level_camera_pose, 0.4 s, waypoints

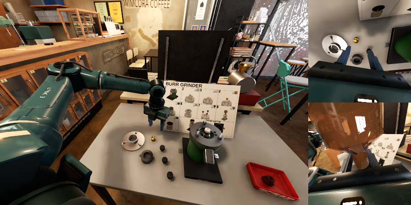R 479 219 161, -78 -1 63, 63 0 78, 42. L 11 410 386, 0 100 0, 87 0 -49, 52. Base. Head 29 35. Camera 532, 0 57 82, 100 0 0
R620555290422499563563500578042 L503602347500600500587500451052 B500500500 E500500

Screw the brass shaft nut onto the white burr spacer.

R620555290422499563563500578032 L499621348500600500592500461052
